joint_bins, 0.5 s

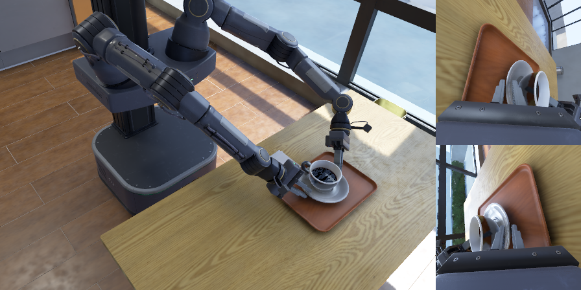R joints -5 96 12 42 44 13 -28, 717 103 33, 51 60 -61, -10 -67 -74, 14. L joints 43 98 75 37 -50 46 -14, 726 266 34, 54 -59 -61, 2 -71 71, 15. Torso joints 314. Camera 1068 -629 945, -52 50 -69, 66 75 5

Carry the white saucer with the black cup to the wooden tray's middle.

153 84 160 204 124 96 103 32 160 98 116 189 126 119 158 35 128
